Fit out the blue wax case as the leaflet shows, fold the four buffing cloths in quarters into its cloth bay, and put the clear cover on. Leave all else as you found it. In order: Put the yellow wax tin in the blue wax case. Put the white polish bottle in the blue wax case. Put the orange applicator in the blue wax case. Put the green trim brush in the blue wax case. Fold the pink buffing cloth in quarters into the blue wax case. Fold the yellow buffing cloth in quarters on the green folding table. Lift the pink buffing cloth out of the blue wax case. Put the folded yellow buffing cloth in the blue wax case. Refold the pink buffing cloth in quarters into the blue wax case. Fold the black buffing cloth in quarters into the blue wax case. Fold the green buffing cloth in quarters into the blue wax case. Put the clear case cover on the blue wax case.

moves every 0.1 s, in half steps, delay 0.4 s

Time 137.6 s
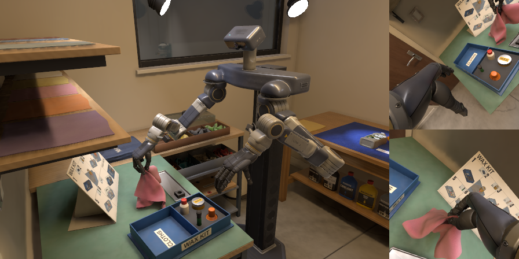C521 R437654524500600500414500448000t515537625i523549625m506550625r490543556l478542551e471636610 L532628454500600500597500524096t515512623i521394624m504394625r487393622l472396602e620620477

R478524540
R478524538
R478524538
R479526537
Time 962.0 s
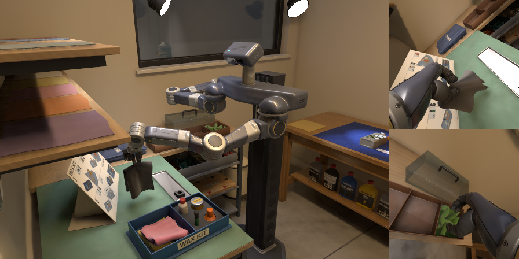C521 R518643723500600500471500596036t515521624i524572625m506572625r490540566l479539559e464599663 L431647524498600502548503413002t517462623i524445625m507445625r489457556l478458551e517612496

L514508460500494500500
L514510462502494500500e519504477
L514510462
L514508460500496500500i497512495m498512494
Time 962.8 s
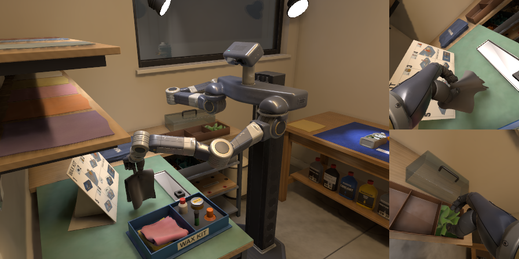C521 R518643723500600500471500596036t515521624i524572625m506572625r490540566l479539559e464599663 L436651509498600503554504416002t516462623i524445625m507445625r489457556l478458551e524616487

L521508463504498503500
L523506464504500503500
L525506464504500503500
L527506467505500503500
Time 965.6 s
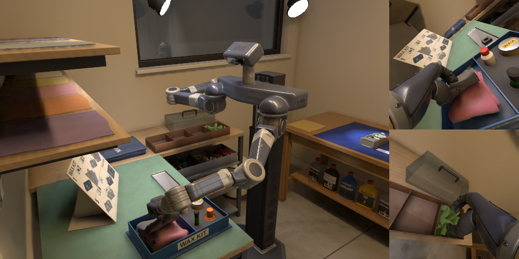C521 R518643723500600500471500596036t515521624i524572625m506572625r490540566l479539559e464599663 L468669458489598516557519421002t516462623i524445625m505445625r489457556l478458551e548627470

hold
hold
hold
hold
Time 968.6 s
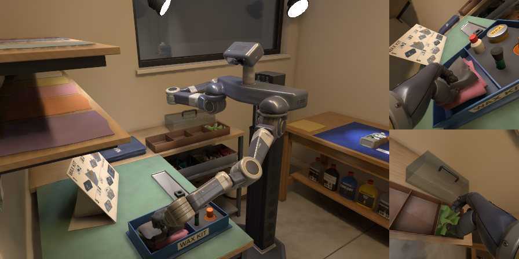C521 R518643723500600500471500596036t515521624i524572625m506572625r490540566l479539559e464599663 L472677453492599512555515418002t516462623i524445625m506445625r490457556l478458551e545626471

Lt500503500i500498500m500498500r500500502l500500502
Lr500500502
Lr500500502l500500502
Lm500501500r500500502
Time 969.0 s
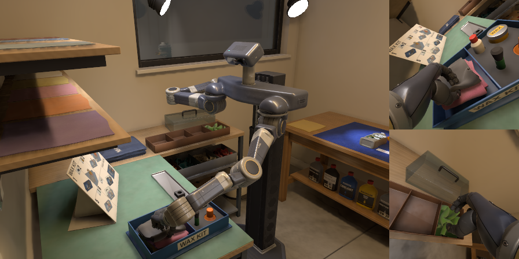C521 R518643723500600500471500596036t515521624i524572625m506572625r490540566l479539559e464599663 L472677453492599512555515418027t515474624i524432625m506432625r490460562l479460556e545626471

Ll500500501
hold
hold
Ll501501501
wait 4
L502492500
L502486498
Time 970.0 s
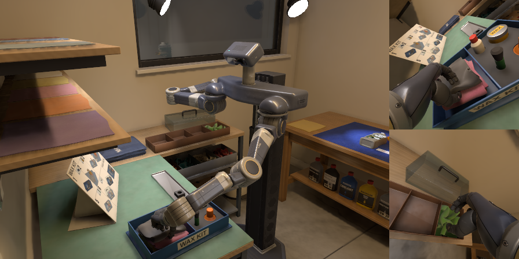C521 R518643723500600500471500596036t515521624i524572625m506572625r490540566l479539559e464599663 L472677453492599512555515418028t515475624i524431625m507432625r490460566l479461560e545626471

L504478499
L504472499e506486491
L502470500
L501472504
L501478504
L502484502
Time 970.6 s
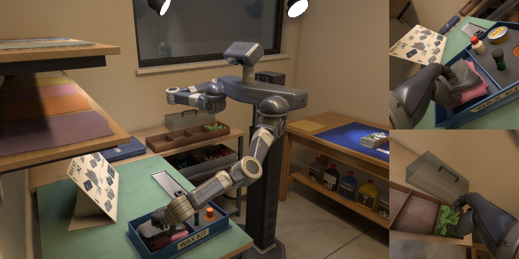C521 R518643723500600500471500596036t515521624i524572625m506572625r490540566l479539559e464599663 L472674453492599513555515418028t515475624i524431625m507432625r490460566l479461560e547624470

L502490502
hold
hold
hold
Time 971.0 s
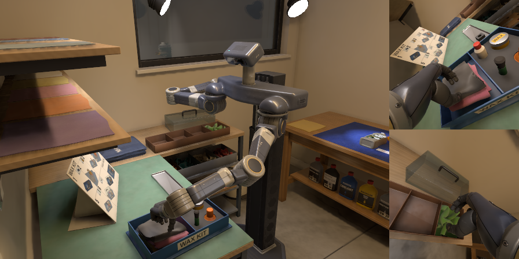C521 R518643723500600500471500596036t515521624i524572625m506572625r490540566l479539559e464599663 L472669453492599512555515418028t515475624i524431625m507432625r490460566l479461560e547623469

L503500505498494498500t500496500i500504500m500505500
L502500511498486498500
L503500517496478497500i500504500m500505500
L502500521497474495500t500497500i500504500m500504500
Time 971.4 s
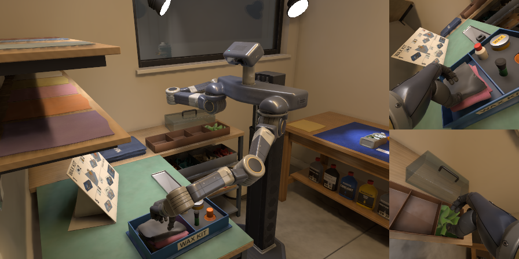C521 R518643723500600500471500596036t515521624i524572625m506572625r490540566l479539559e464599663 L471668453492599512555515418028t515475624i524431625m507432625r490460566l479461560e547623469

L502502523497472495500t500497500i500504500
L502502523497470495500i500504500
L502500523495470497500t500497500
L502500523495470497500t500496499i500502499m500503499l500500499e535518497
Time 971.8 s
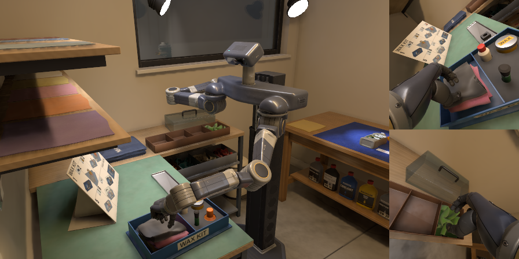C521 R518643723500600500471500596036t515521624i524572625m506572625r490540566l479539559e464599663 L471668456493599509567511427019t515471624i524436625m507438625r490460566l479461560e555630467

L502502523497470495500t500499500i500501500m500501500l500499500
L502502523497472495500t500497499i500502499m500502499
L499508524498478498500t501492498i499504499m499504498r500500497l500500498
L499514526498484498500t500500501i500499500m499500500r499500500l500501500
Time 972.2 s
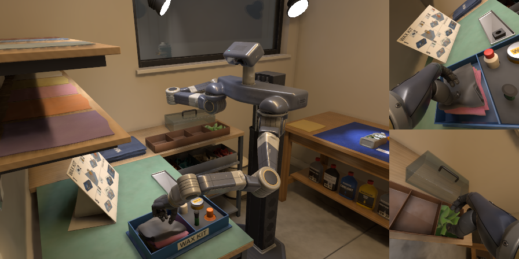C521 R518643723500600500471500596036t515521624i524572625m506572625r490540566l479539559e463599663 L471669462495600504584506446011t515466624i524440625m507441625r490460566l479461559e564636467

L499520524t500497500i500501500m500501500r500500499l500500499
L498524520500498500500t499505502i501497502m501496502r500500502l500500501
L499530514i500498501
L500532510
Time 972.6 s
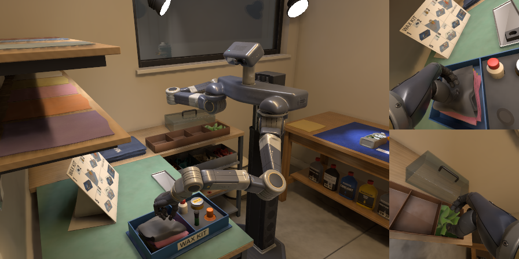C521 R518643723500600500471500596036t515521624i524572625m506572625r490540566l479539559e463599663 L471671466497600502591503458004t516462623i523443624m506443624r490460564l479461558e568639468

L501526504
L502518502
hold
hold
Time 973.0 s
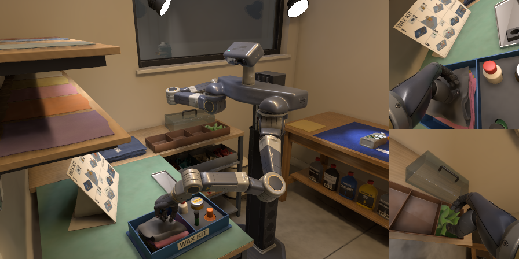C521 R518643723500600500471500596036t515521624i524572625m506572625r490540566l479539559e463599663 L470677470498600502591503459012t515466625i524440626m507440626r490460566l479461559e568643470

hold
Lm499500500
L502500498
L502502498
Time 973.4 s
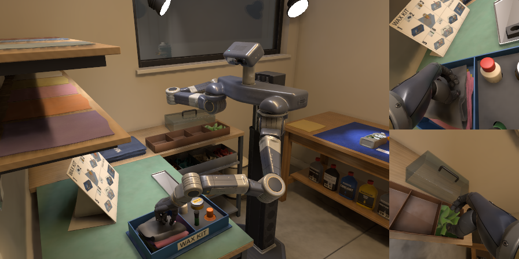C521 R518643723500600500471500596036t515521624i524572625m506572625r490540566l479539559e463599663 L470680470498600502591503459012t515467625i523440625m506440626r490460566l479461559e568644471

Li501500500
hold
Lt500500499m500500499
hold
Li500499500m501500500
L500500502
L497500505t500498500i499502500
L496500507t501494499i499504499m500502499r500500498l500500498
L496500507t501491498i499505499m499503499r500500497l501500497
L496500509
L494500511t500498500i500501500r500500497l501499497
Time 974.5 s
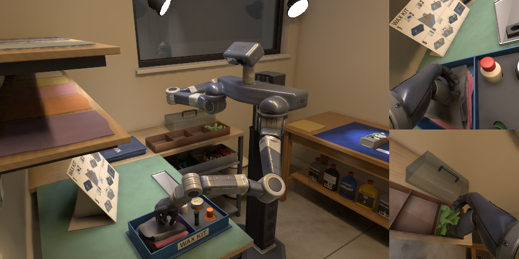C521 R518643723500600500471500596036t515521624i524572625m506572625r490540566l479539559e463599663 L470680470498600502591503459012t515467624i524440625m507440625r490460566l479461559e568644471

L494500511t500501500m500499500r500500497
L496500507t500503501m500499501
L497500505i500499501r500499498l500500499
L499500506t500502501m500499501r500499500l500500501
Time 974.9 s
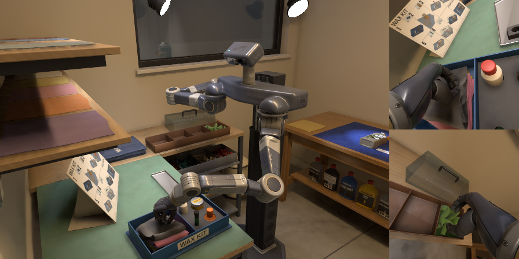C521 R518643723500600500471500596036t515521624i524572625m506572625r490540566l479539559e463599663 L469680472498600502591503459001t515459622i523445624m506443624r490460563l479461557e567644471

L500500502t500502501r500499501
Lr500500502l500500502
Lr500500502l500501502
Lr500501502
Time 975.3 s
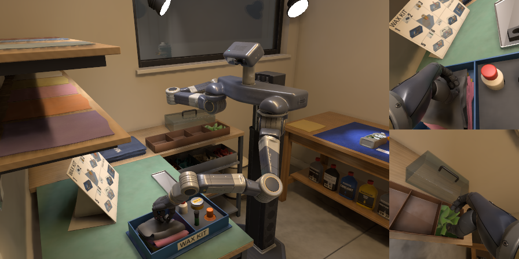C521 R518643723500600500471500596036t515521624i524572625m506572625r490540566l479539559e463599663 L467680473498600501591503459005t515463623i523444625m506443624r490459560l479460555e566644471

hold
L502500502r500500501l500500501
L501500504r500500501
L498500508
L496500509
L496500509e498496498
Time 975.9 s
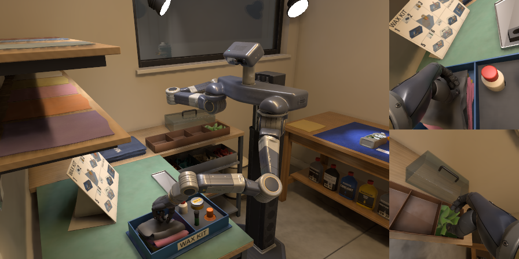C521 R518643723500600500471500596036t515521624i524572625m506572625r490540566l479539559e463599663 L467680473498600502591503459006t515464624i523444625m506443624r490460564l479461557e565644472

L498502508l501500501
L499500504
hold
Lr500500501
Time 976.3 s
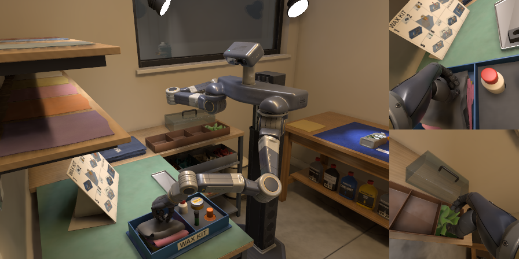C521 R518643723500600500471500596036t515521624i524572625m506572625r490540566l479539559e463599663 L466680475498600501591503459006t514465624i523444625m506443624r490460564l478461558e565644471

hold
hold
R507504504500502500500 L502488500
R511508506 L502476500t501502500i501497500m501497501
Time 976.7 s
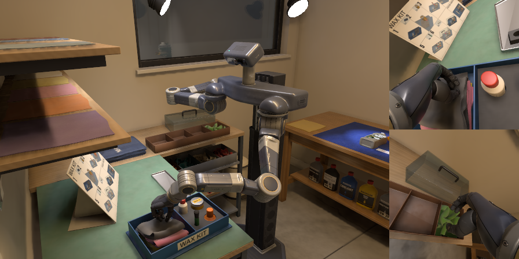C521 R518643723500600500471500596036t515521624i524572625m506572625r490540566l479539559e463599663 L466680476498600501591503459007t514465624i523444625m506442625r491460565l479461559e565644471

R514512511500502500500 L502464502t501508500i501490500m501491501
R518514514 L502456502t500512500i501486500m500488500l500500501
R520516514500502500500 L503452505502498500500t500511500i500488500m500490500r500500501
R522518514500504500500 L502452511504494499500
R521518516 L500458518511490498500
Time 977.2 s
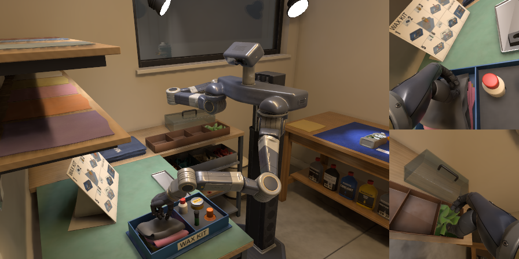C521 R520645724500600500472500596036t515521624i524572625m506572625r490540566l479539559e464600664 L466675476498600502591503459017t515469624i524438625m507437625r491460565l479461559e564642470

R519516516500502500500 L497462524515486497500m500499500e493484495
R522518514500502500500 L499464528515484495500
R522518514502502500500 L500464531517482495500
R521518516502504500500 L500466531517482495500
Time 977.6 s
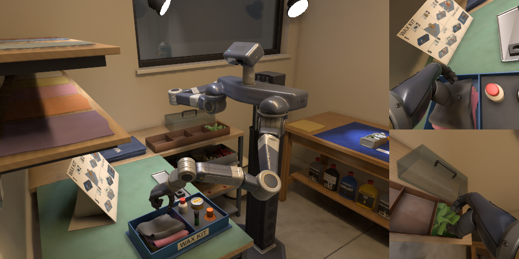C521 R524649728500600500474500597036t515521624i524572625m506572625r490540566l479539559e467602668 L465665479498600507593504464034t515478624i524429625m506429625r491460566l479461560e563639469

R519518516500504500500e512502513 L498466530517484495500
R522518514 L498466530517484495500
R520516514500502500500 L500466531517484495500
R521516516 L500466531515484497500
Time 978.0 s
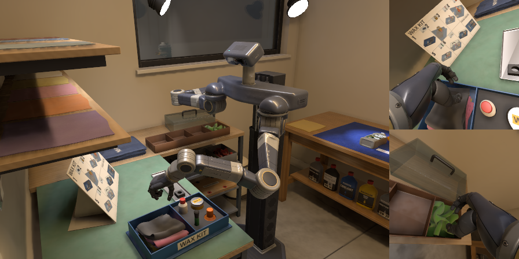C521 R528653731500600500476500597036t515521624i524572625m506572625r490540566l479539559e471605672 L465658486500598519597504478034t515478624i524429625m506429625r491460566l479461560e562637468

R521518516500504500500 L500466531515482497500
R520516514 L500466531517482495500e494488499
R516514511502502500500 L500468529517484495500
R515512509 L500476522513488496500
